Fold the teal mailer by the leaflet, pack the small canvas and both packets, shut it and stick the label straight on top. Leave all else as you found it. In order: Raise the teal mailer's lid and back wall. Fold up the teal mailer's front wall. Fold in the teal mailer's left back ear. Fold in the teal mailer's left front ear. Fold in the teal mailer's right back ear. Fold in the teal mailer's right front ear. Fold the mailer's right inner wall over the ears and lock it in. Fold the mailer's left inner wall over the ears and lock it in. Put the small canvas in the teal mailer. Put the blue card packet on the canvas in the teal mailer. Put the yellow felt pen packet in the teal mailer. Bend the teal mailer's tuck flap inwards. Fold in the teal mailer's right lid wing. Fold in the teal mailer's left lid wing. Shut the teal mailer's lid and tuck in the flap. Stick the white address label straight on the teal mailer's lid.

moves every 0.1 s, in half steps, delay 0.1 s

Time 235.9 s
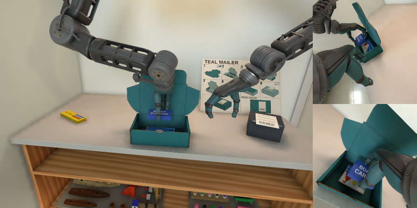C521 R504572408500600500509500600055t515509625i520579625m504579625r488579622e427502414 L561566396500600500600500491070t515496625i521411626m504410626r487410621e655463400

hold
R503528503
R505556504500498500500
R508570507
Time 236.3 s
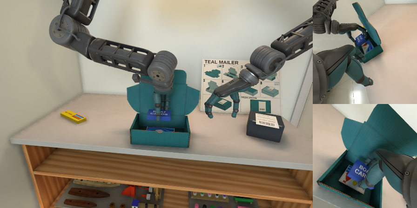C521 R504574408500600500509500600055t515509625i520579625m504579625r488579622e427502414 L561566396500600500600500491070t515496625i521411626m504410626r487410621e655463400

R506562505
R502546504
R500528503
R500516500
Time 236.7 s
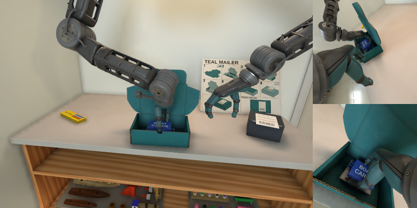C521 R505587409500600500509500600055t515509625i520579625m504579625r488579622e432504415 L561566396500600500600500491070t515496625i521411626m504410626r487410621e655463400

R501510498
hold
hold
hold
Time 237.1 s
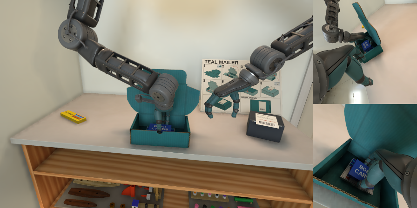C521 R505589409500600500509500600055t515509625i520579625m504579625r488579622e433505415 L561566396500600500600500491070t515496625i521411626m504410626r487410621e655463400

hold
Rt500514499i500492499m500496500r500498500
Rt500505500i500497500m500499500r500499500
Rt500499500i500501500m500501500r500501500
Rt500497500i500503500m500503500r500503500
Rt500495500i500505500m500505500r500506500
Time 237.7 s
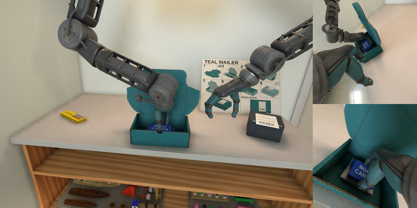C521 R505589409500600500509500600057t516508625i521580625m504580625r488579622e433505415 L561566396500600500600500491070t515496625i521411626m504410626r487410621e655463400

Rt500494500i500510500m500509500r500510500
Rt500497500i500507500m500507500r500508500
Rt499501500
hold
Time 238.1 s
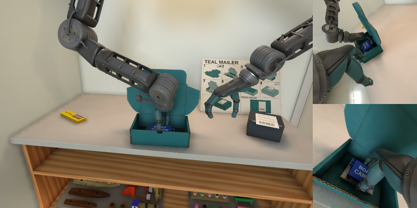C521 R505589409500600500509500600071t516502625i521589625m504588625r487589622e433505415 L561566396500600500600500491070t515496625i521411626m504410626r487410621e655463400

hold
R500498500t500501500
R500496500
R500492500
R503478497
